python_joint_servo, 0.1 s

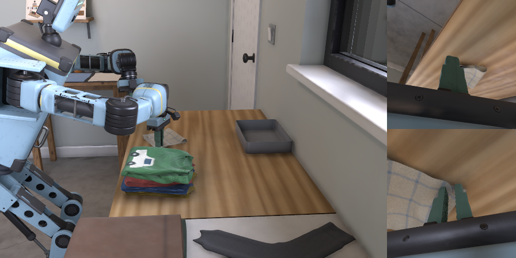R joints 109 31 -87 100 -99 89 -79, 502 -120 17, -1 0 -100, -53 -85 1, 13. L joints 101 48 -69 129 -96 80 2, 418 115 100, 9 -39 -92, 97 25 -1, 0. Torso joints 362. Base. Camera 392 -1480 602, 17 92 -36, 98 -18 0
right.servo_j([1.901, 0.536, -1.515, 1.748, -1.734, 1.562, -1.375])
right.gripper.move(0.013)
left.servo_j([1.767, 0.845, -1.199, 2.247, -1.671, 1.388, 0.030])
left.gripper.move(0.000)
torso.move(0.362)
base.move(0.000, 0.000, 0.000)

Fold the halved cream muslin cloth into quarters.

right.servo_j([1.901, 0.535, -1.515, 1.747, -1.734, 1.562, -1.374])
right.gripper.move(0.009)
